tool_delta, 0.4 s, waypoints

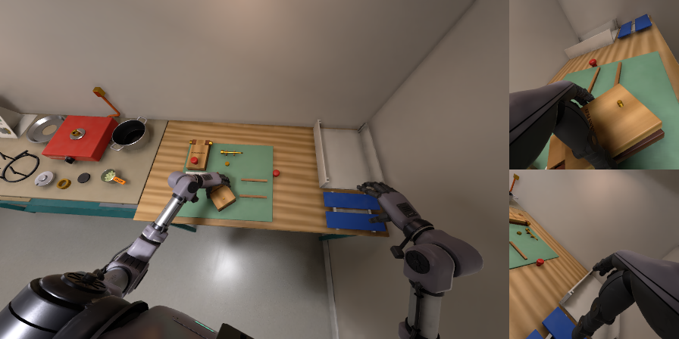R 385 572 147, -7 94 33, -21 -34 92, 96, tips 15 -12 123, 26 105 124, 5 106 125, -16 106 122, -40 102 103. L -177 811 276, 12 99 -9, -84 5 -54, 96, tips 16 15 122, 25 -98 126, 5 -97 126, -15 -96 123, -39 -97 106. Base. Camera 1720, 0 90 43, 100 0 0

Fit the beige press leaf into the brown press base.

R500500501499501501500t500500500i500500500r500500500 L499500506499499499488t498475505i499515502m500505500r500505501l498497498 B500500500
